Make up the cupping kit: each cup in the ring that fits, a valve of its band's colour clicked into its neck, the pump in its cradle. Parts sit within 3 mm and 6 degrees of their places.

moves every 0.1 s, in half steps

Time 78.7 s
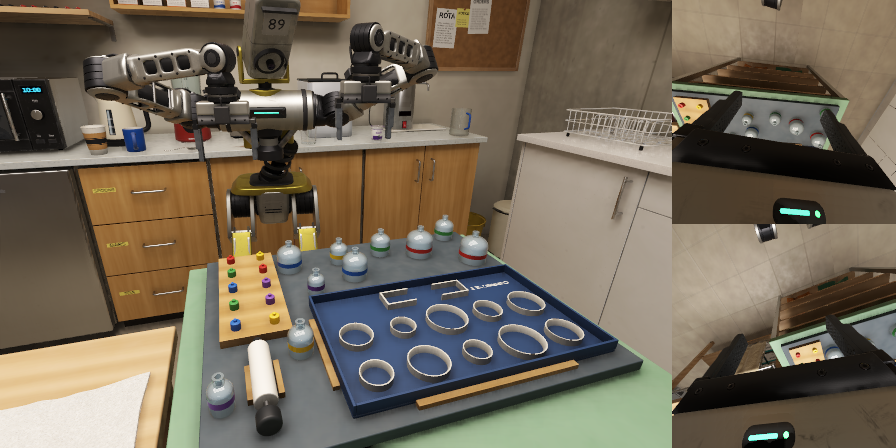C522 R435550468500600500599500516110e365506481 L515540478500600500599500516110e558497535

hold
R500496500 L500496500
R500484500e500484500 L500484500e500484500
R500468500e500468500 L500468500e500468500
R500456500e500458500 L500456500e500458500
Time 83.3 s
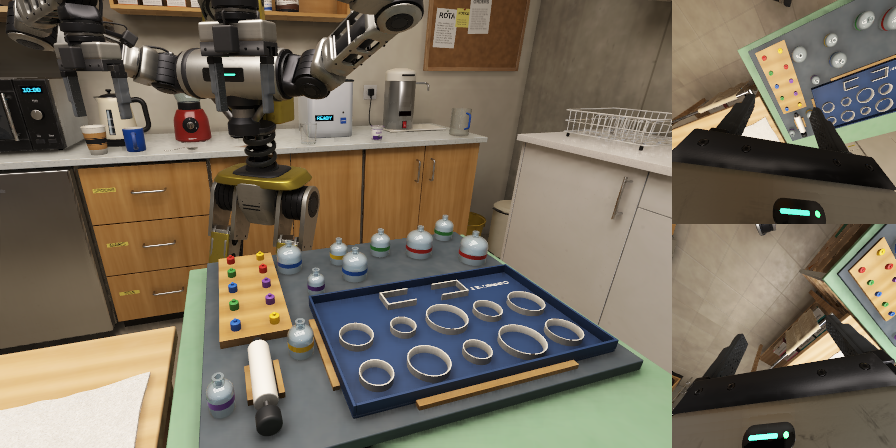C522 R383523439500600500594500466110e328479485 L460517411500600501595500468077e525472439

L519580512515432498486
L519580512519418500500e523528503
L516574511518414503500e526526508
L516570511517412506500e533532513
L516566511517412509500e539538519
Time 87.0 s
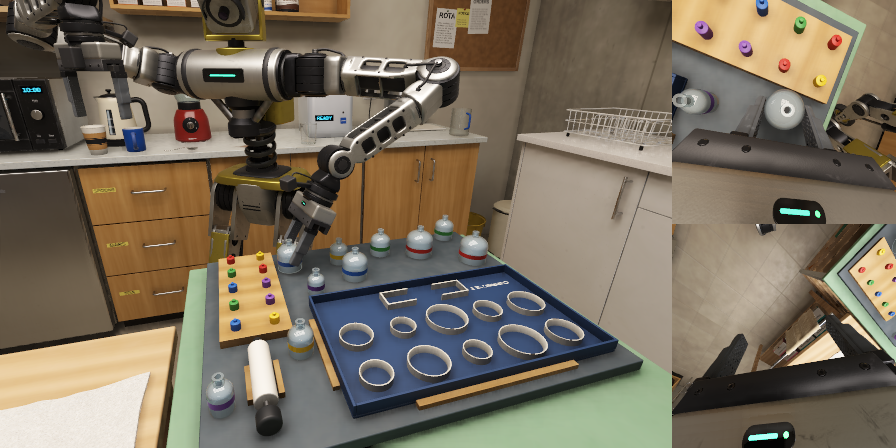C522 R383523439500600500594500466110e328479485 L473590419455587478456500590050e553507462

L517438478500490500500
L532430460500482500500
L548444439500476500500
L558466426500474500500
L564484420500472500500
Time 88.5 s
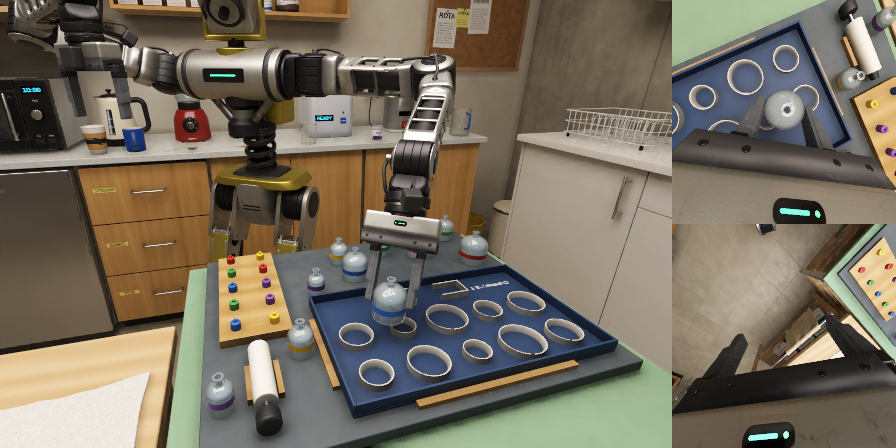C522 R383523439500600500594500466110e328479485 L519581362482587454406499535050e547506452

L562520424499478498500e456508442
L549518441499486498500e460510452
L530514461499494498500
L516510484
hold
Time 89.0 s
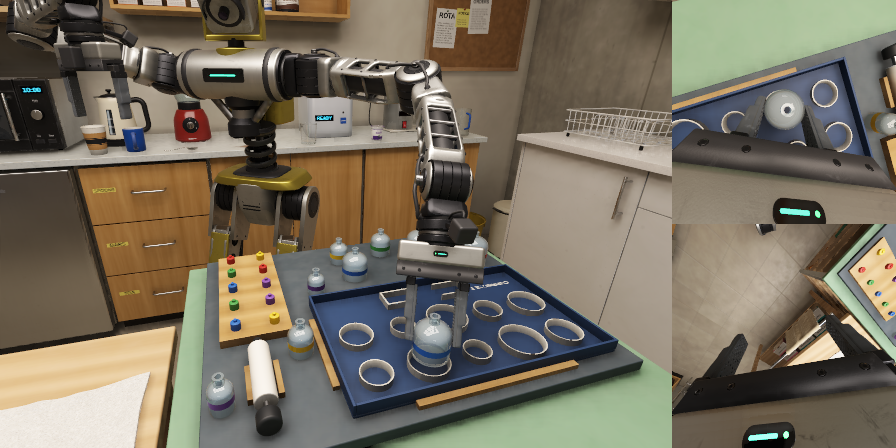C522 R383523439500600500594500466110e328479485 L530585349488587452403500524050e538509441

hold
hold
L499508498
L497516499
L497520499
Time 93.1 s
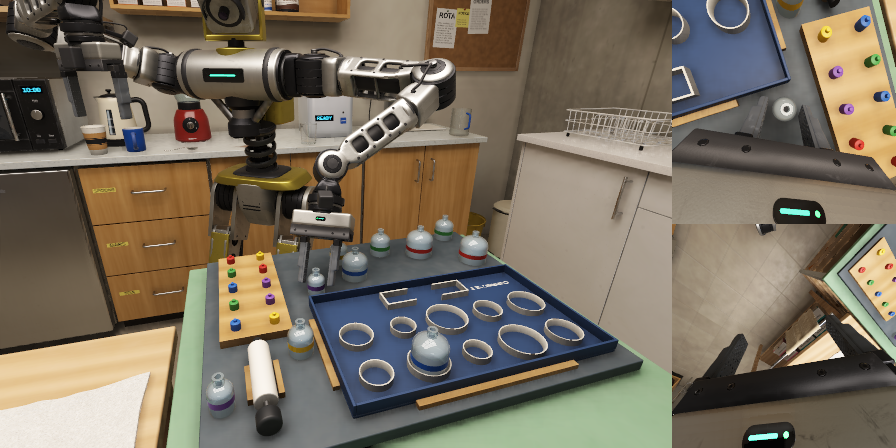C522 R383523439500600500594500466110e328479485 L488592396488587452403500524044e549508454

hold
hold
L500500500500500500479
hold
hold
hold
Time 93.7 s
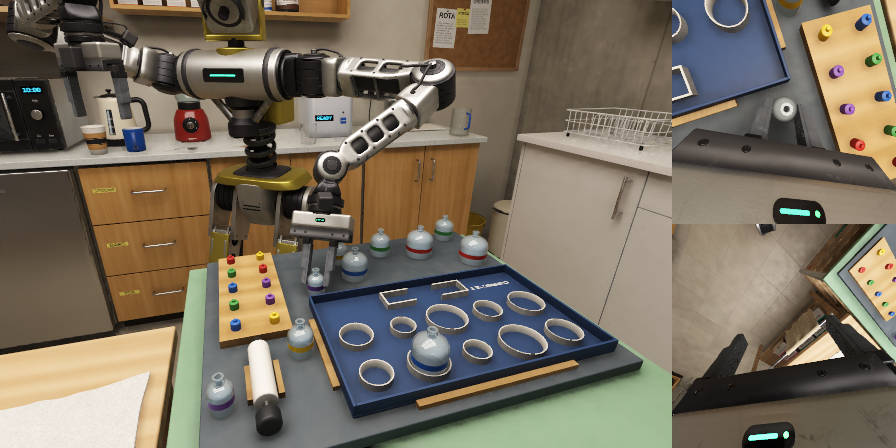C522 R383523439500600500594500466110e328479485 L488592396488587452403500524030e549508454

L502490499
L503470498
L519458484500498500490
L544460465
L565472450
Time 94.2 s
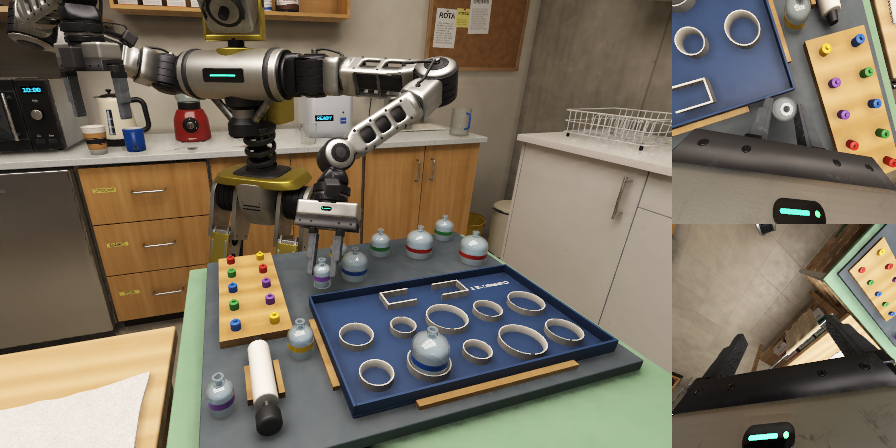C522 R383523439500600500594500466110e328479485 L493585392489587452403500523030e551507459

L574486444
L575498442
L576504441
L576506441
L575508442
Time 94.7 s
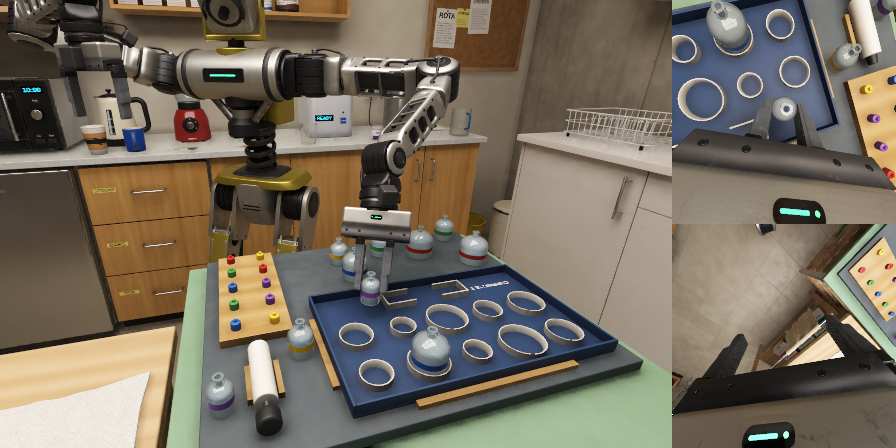C522 R383523439500600500594500466110e328479485 L513584376488587452403500523030e552506460

L564510451
L546510464e490498480
L527508479e493496483
L511504491
hold
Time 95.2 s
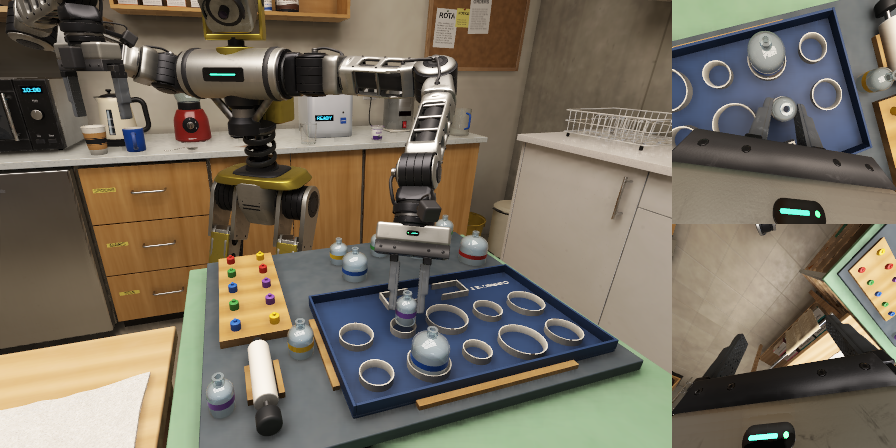C522 R383523439500600500594500466110e328479485 L524586368489587451403500523030e550506456

hold
hold
L498508501
L498516501
L498518501
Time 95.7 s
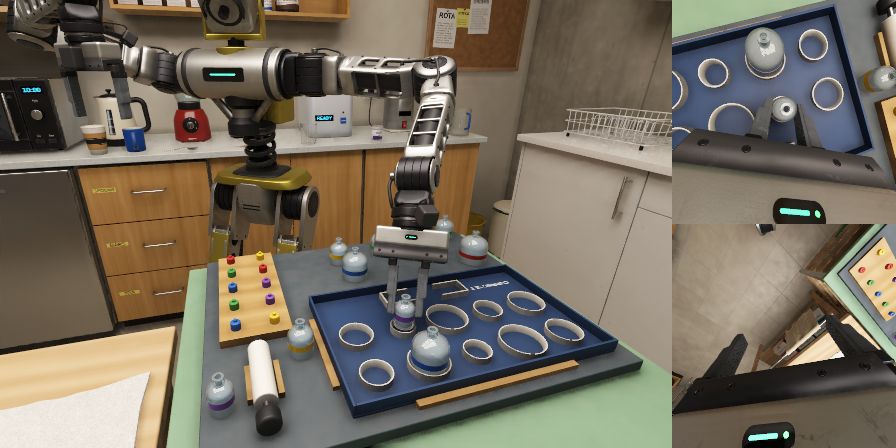C522 R383523439500600500594500466110e328479485 L524588368489587451403500523030e549506455

L498518501
L500514500
L500510500
hold
hold
hold
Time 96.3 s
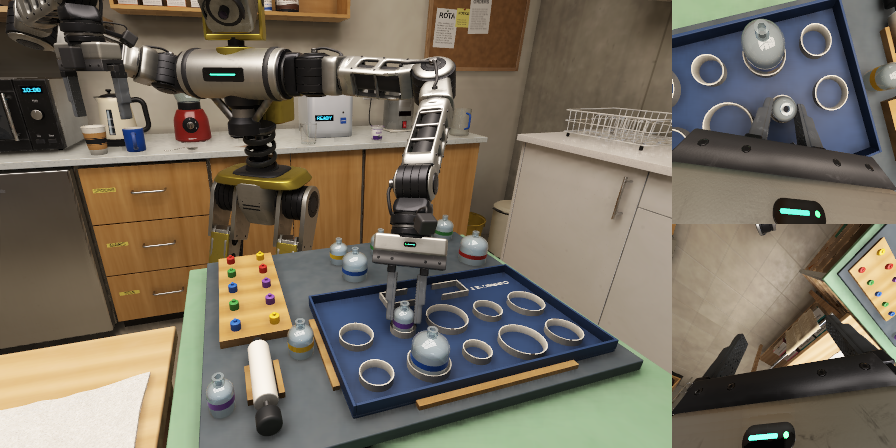C522 R383523439500600500594500466110e328479485 L524591368489587451403500523030e549507454

L500502500500500500533
hold
hold
hold
L499488503
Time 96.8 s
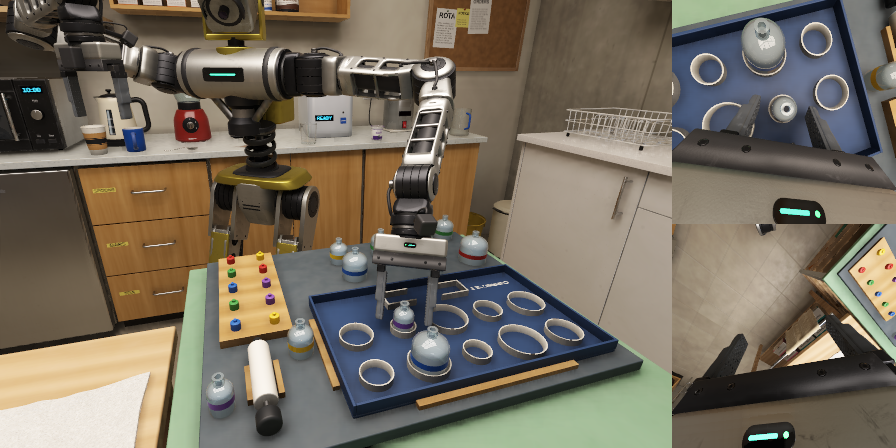C522 R383523439500600500594500466110e328479485 L524591368489587451403500523063e549507454

L498472508
L490462527
L478464557
L470470578
L467476585e526506571
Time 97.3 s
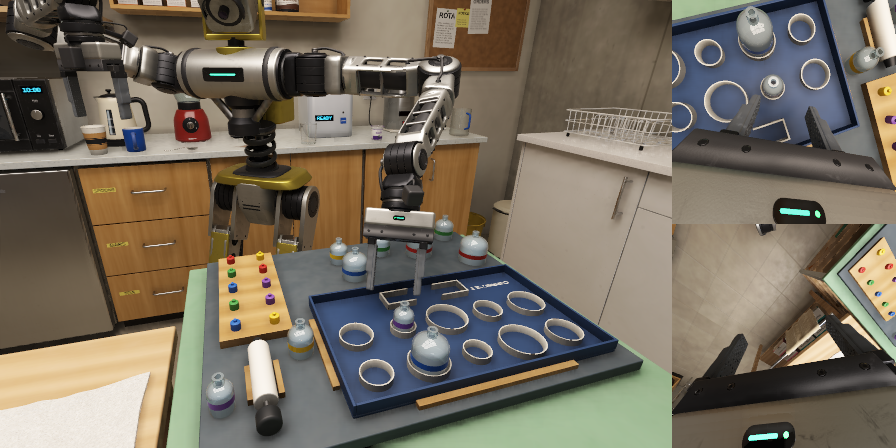C522 R383523439500600500594500466110e328479485 L520583379489587451403500523063e554506465

L465482586e521510571
L464486589
L464486589
L465490590
L469494577
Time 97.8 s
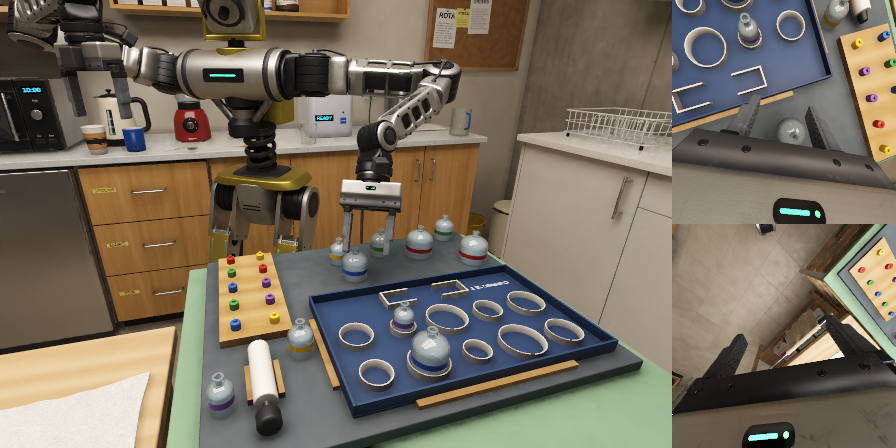C522 R383523439500600500594500466110e328479485 L510578403489586451403500523063e559508484

L479500554
L489502532
L495502515
hold
hold
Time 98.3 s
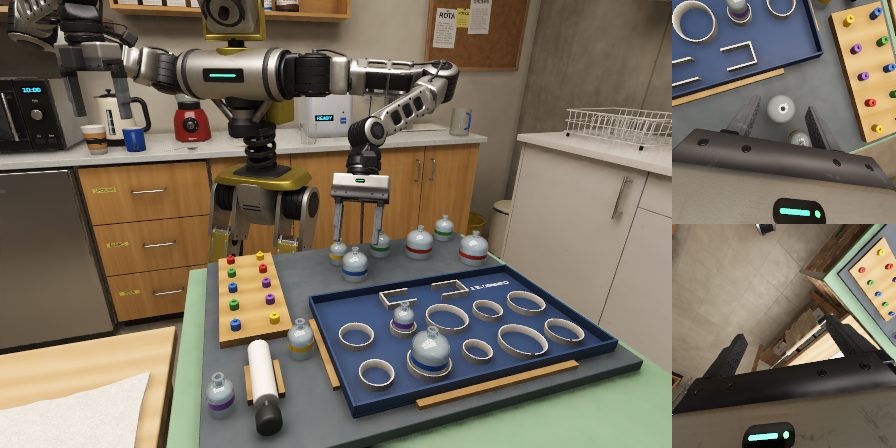C522 R383523439500600500594500466110e328479485 L507578412489587451403500523063e560507489

hold
L500522500500502500500
L498546501e499504482
L498554501
L499548498
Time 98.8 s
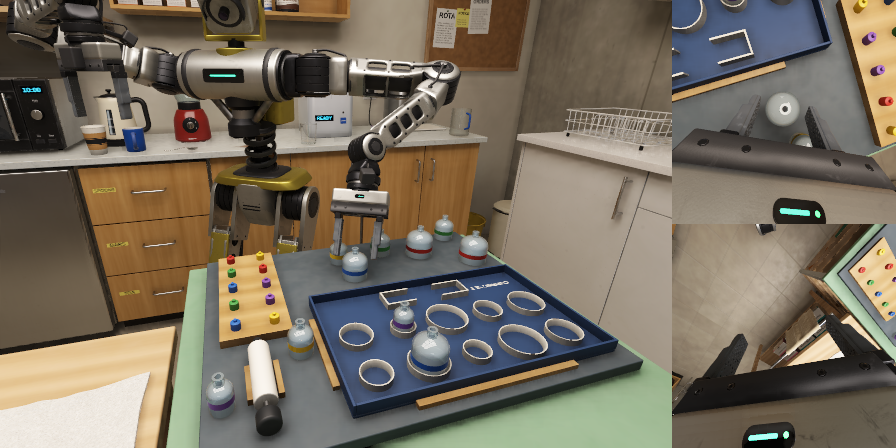C522 R383523439500600500594500466110e328479485 L507587412488587451403500524063e559508485

L500534500
L500520500e499492482
L500510500
hold
hold
hold
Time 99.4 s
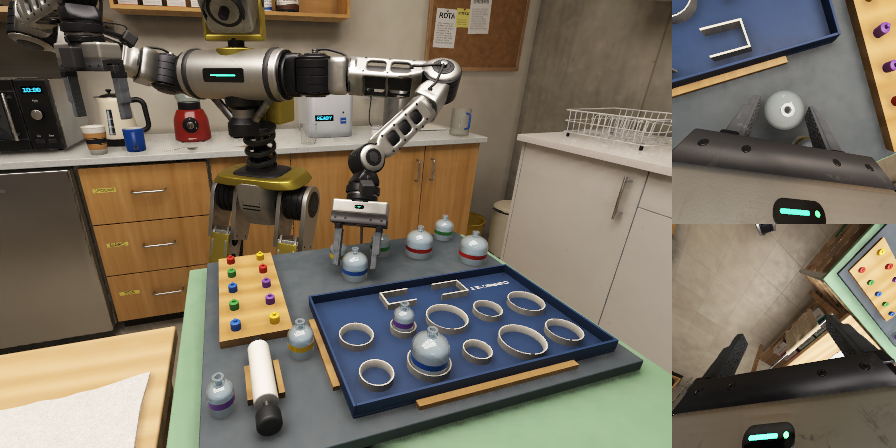C522 R383523439500600500594500466110e328479485 L507591412488587451403500524063e559507481

L500500500500500500479
hold
hold
hold
L503488501
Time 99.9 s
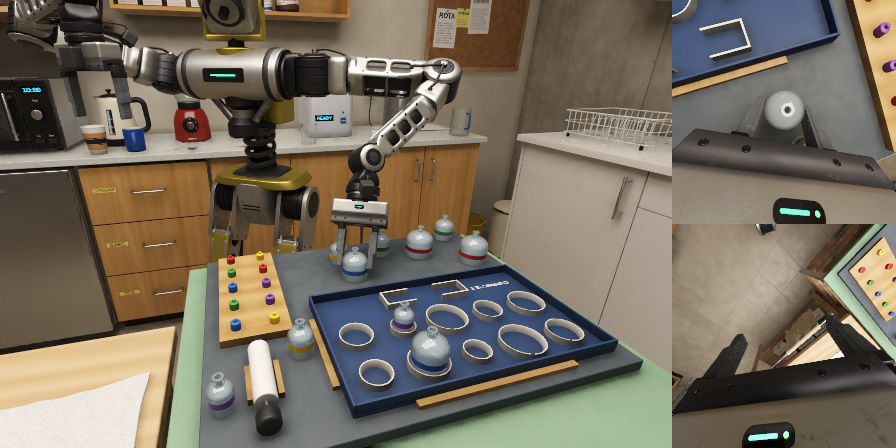C522 R383523439500600500594500466110e328479485 L507591412488587452403500524049e559507481

L508468498
L531456489500492500490
L567460476500480500500
L595470464500470500500
L605482461500464500500
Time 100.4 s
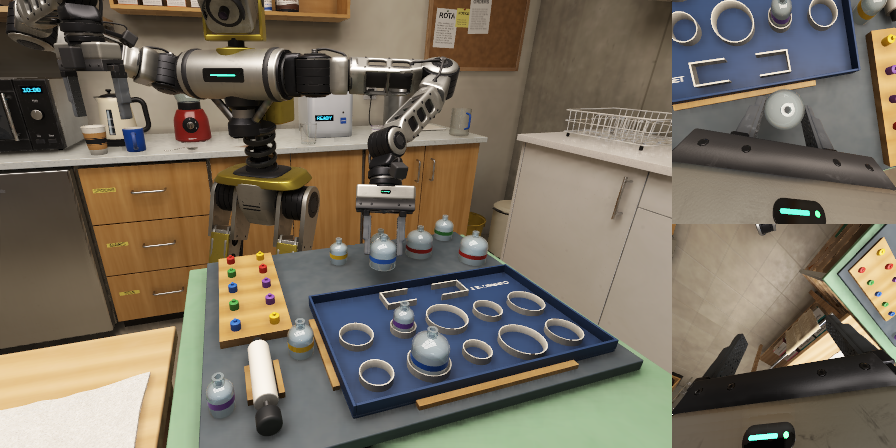C522 R383523439500600500594500466110e328479485 L523582406496587450400500507049e560506489

L608490462500462500500e500504507
L608494462500460500500e500508500
L608496462499458498500e499508491
L608498462499456498500
L607500460499458498500
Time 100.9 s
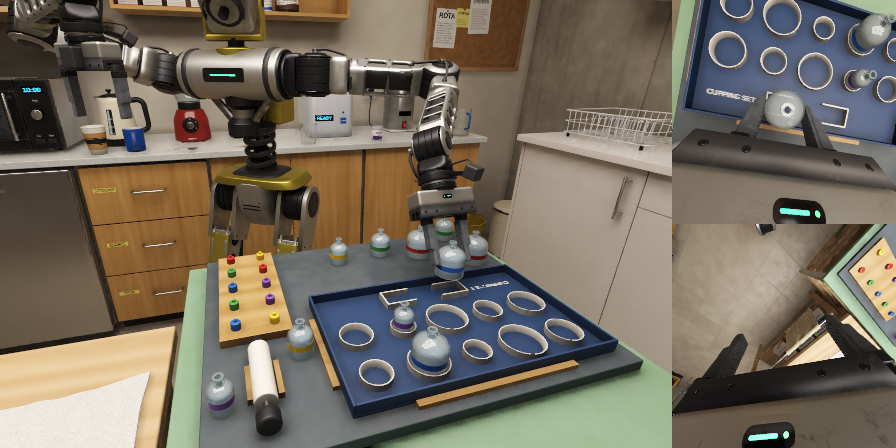C522 R383523439500600500594500466110e328479485 L552581395515587453405500469049e560507487

L606502463500460500500
L606506463500462500500
L604510464499464498500
L587516470499474498500
L559520479499486498500
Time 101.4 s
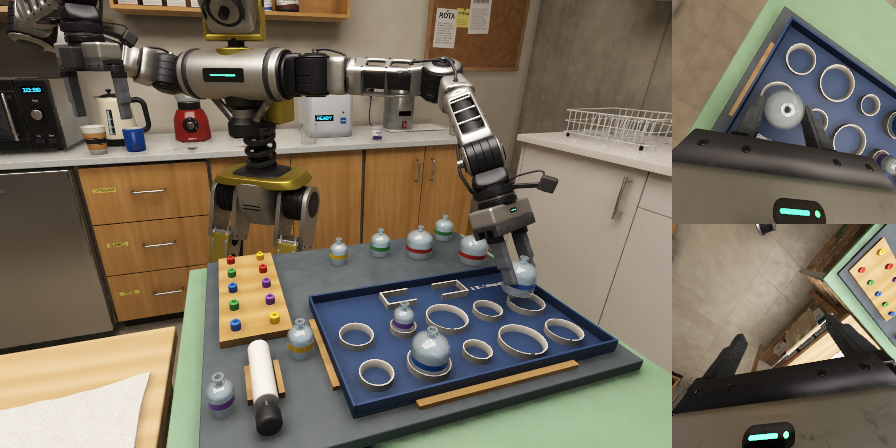C522 R383523439500600500594500466110e328479485 L577583386528587459418499443049e558506475

L532518488
hold
L502502499502500499500
hold
hold
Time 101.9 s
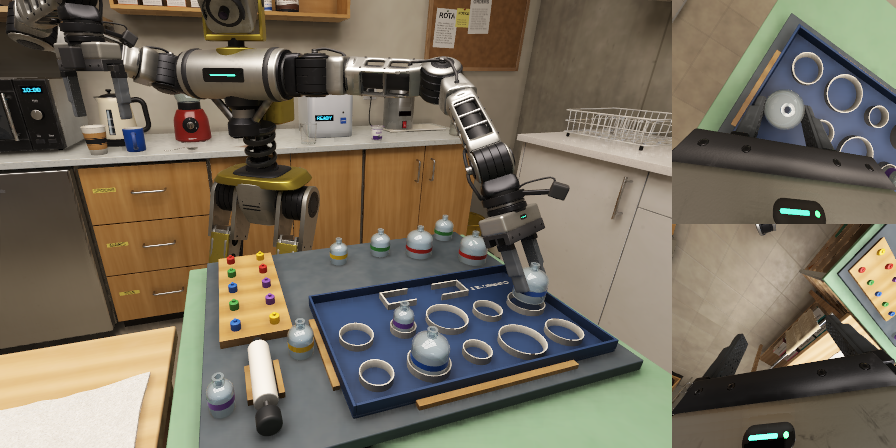C522 R383523439500600500594500466110e328479485 L581585384530587460419500441049e556506471

L497508499
L497516499
L499520498
L500518500
L500514500
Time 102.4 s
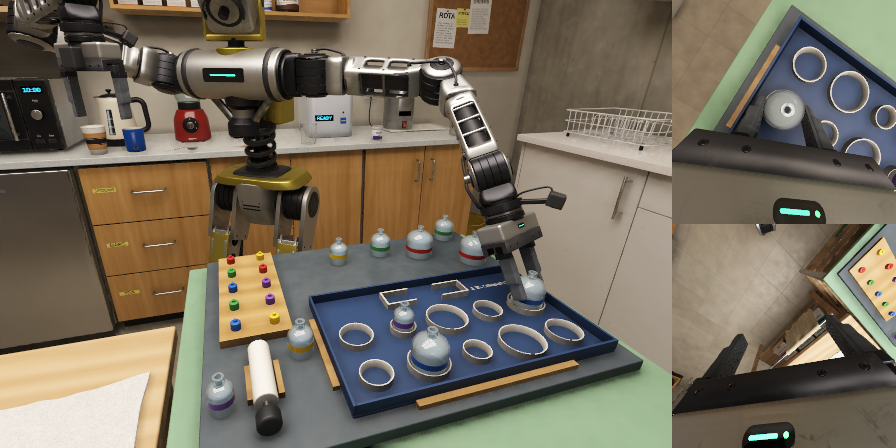C522 R383523439500600500594500466110e328479485 L581590384530587460419500441049e556506469

L500510500
hold
hold
L498502501500500500510
hold
hold
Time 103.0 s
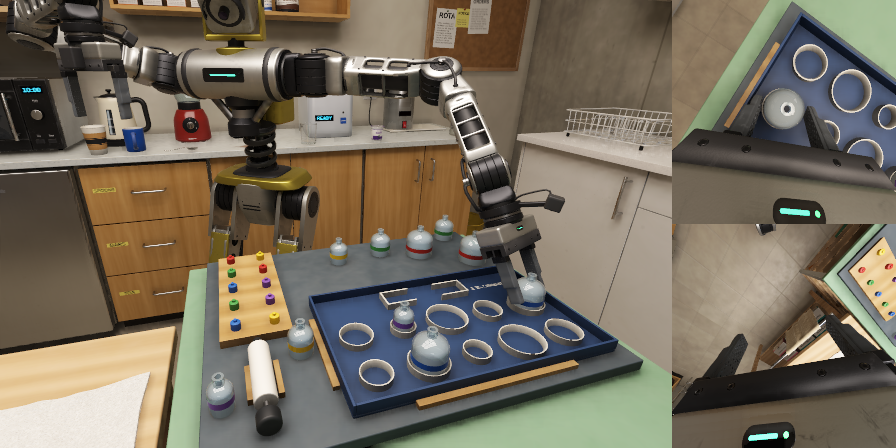C522 R383523439500600500594500466110e328479485 L580591384530587460419500441059e555506468

hold
L501496502
L500478504
L497456511
L491446543e518508573
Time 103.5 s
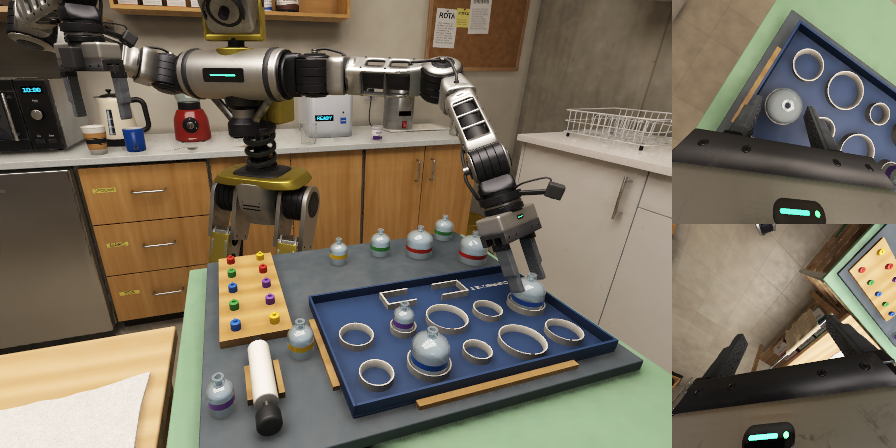C522 R383523439500600500594500466110e328479485 L580586385530587460419500441059e557506472

L485446576
L481460597
L478474604
L475486608
L476492609e486496610
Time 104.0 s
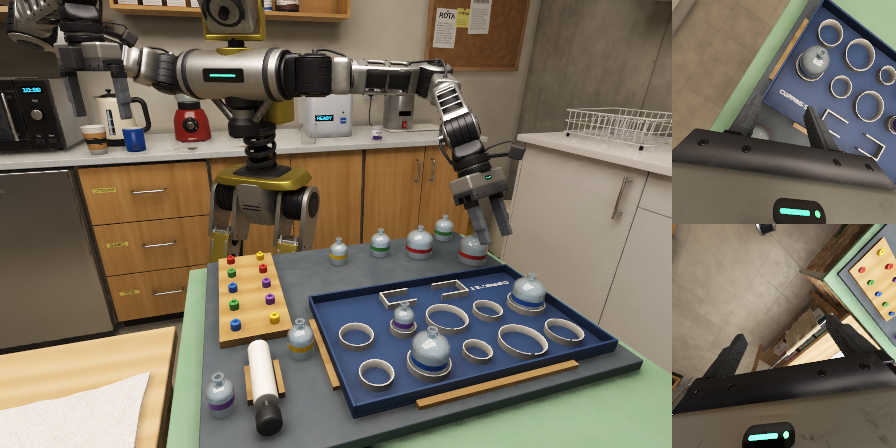C522 R383523439500600500594500466110e328479485 L574576413530586459419500441059e560507502

L478498611e478496611
L475500610e469492604
L475502610e462482601
L475504608e458450590
L479506594e462434565
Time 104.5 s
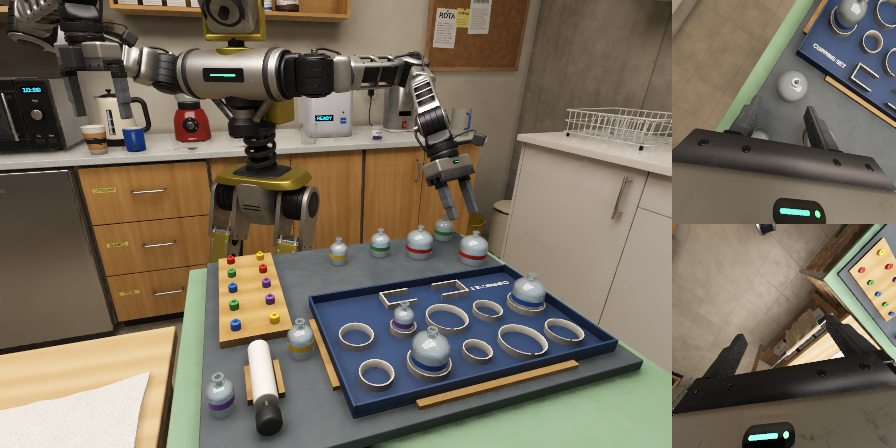C522 R383523439500600500594500466110e328479485 L568575443530586459419500441059e551501530

L484508579e471410529
L487510568e480386491
L487516557e488408477
L490520541e494454482
L494514522e499484494
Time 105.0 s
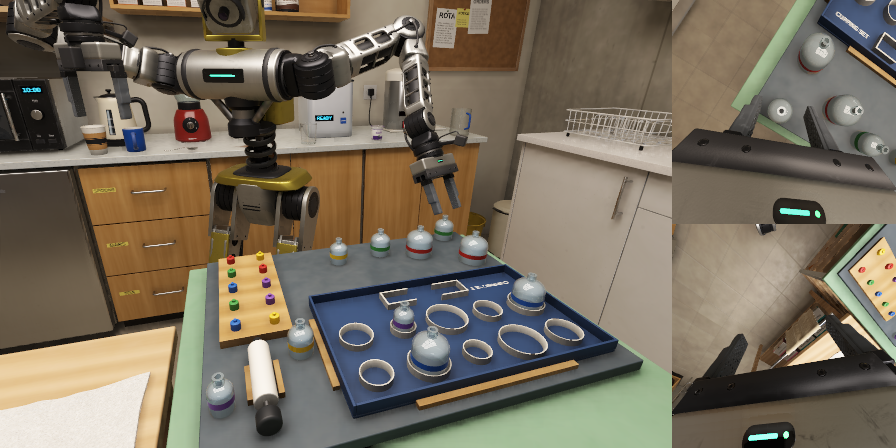C522 R383523439500600500594500466110e328479485 L565579458530587460419500441059e546480531

hold
L500502500
hold
L500504500500500500497
L500520500
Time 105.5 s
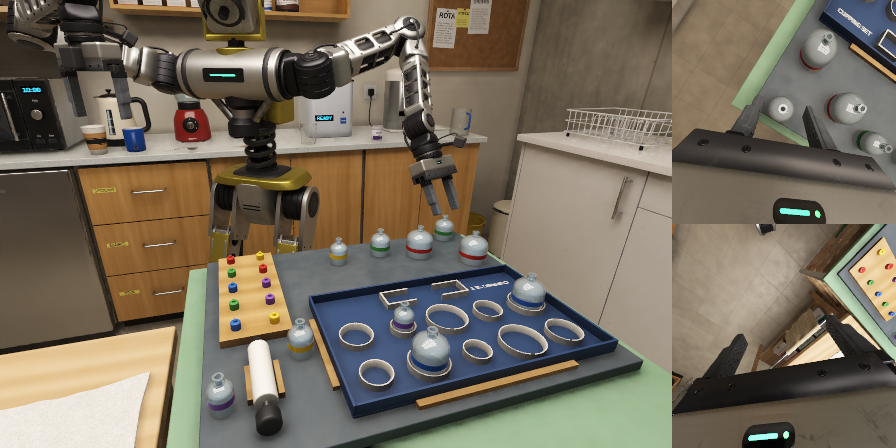C522 R383523439500600500594500466110e328479485 L565580458530587460419500441056e546480531

L499540498
L499548498
L499546498
L498534501
L500520500
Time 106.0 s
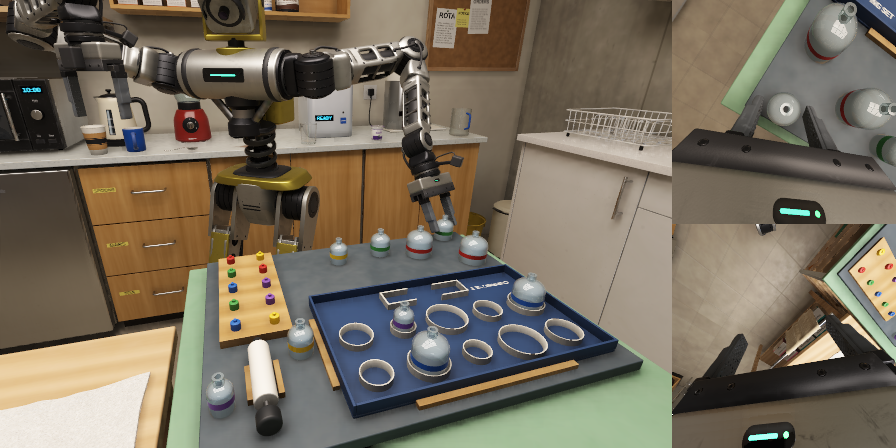C522 R383523439500600500594500466110e328479485 L565591458530586460419500441056e549492532

L500508500
hold
hold
L500500500500500500479
hold
hold
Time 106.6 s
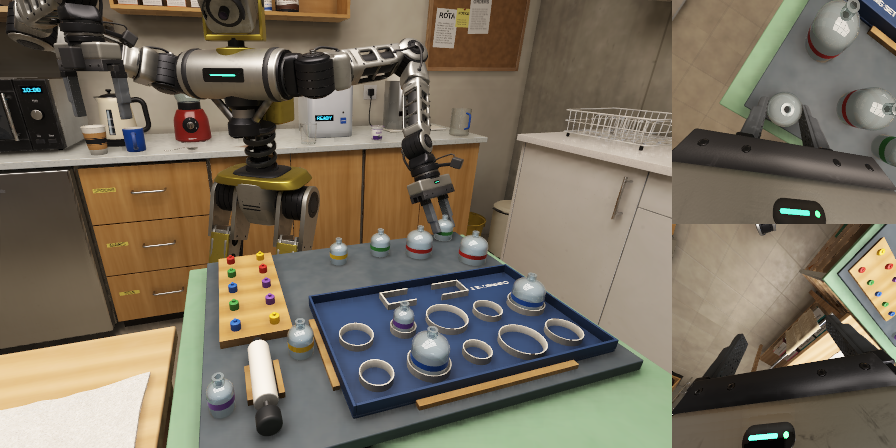C522 R383523439500600500594500466110e328479485 L565592458530587460419500441042e549494532

hold
L500496500
L500476500
L501454495500500500490e496446489
L508432474e498428469
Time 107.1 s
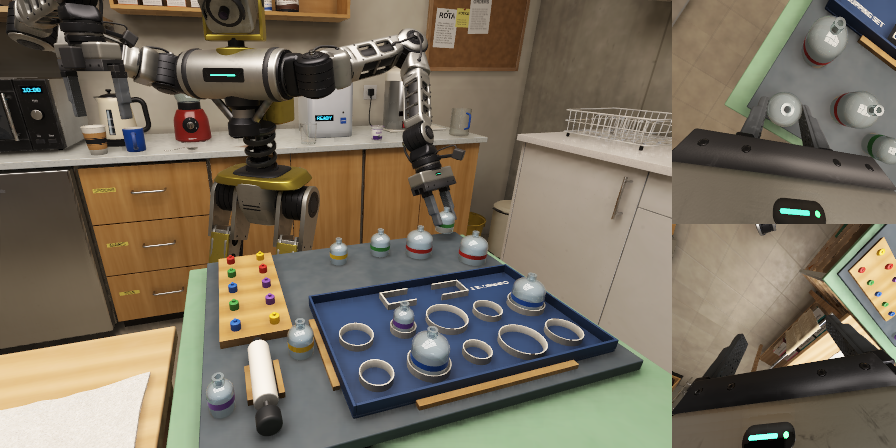C522 R383523439500600500594500466110e328479485 L565585457530587460419500441042e548488531

L513422451e501424451
L516432425
L520448412
L523464402
L524474400
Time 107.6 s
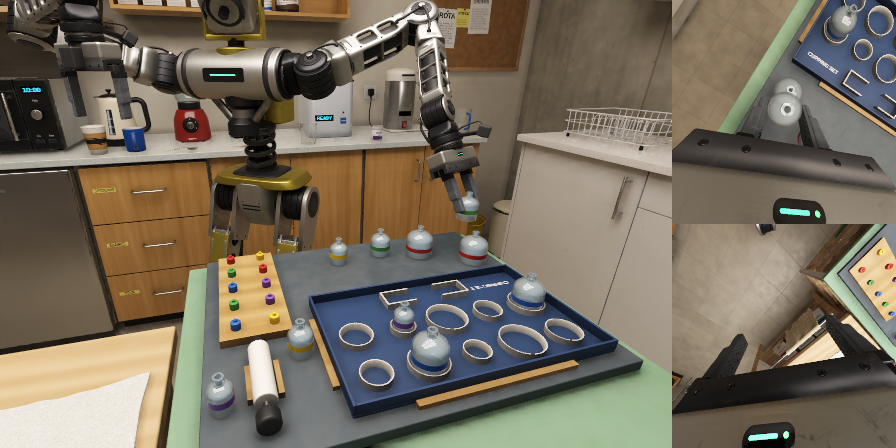C522 R383523439500600500594500466110e328479485 L570570435529587460419500441042e551474513

L525482397
L525486397
L525490397
L527494396
L527498396
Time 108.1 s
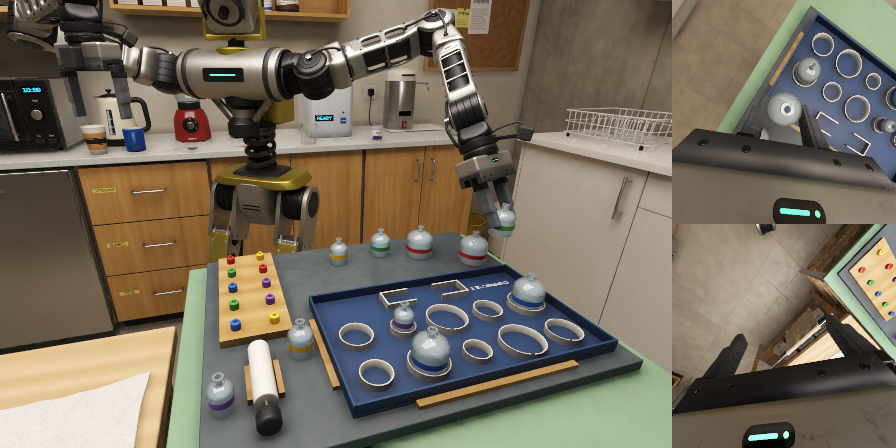C522 R383523439500600500594500466110e328479485 L577567406529587460419500441042e556481492

L525500397
L525506397
L527512396
L528520398
L526532403
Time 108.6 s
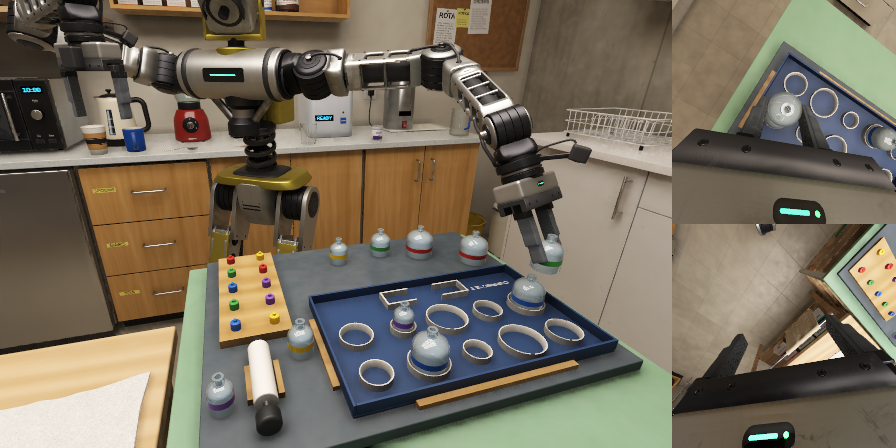C522 R383523439500600500594500466110e328479485 L583571378529587460419499441042e556499470

L522550415
L519566430
L514562457
L508546482
L504522495
